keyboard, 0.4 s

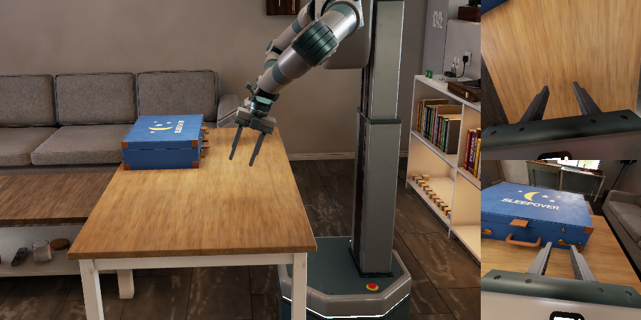R -103 599 2342, -87 49 -1, -2 0 100, 46. L -10 564 1701, -34 94 -1, 94 34 1, 60. Base. Camera 701, -1 32 95, 100 2 0

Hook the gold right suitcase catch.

R> a10 f26 w39
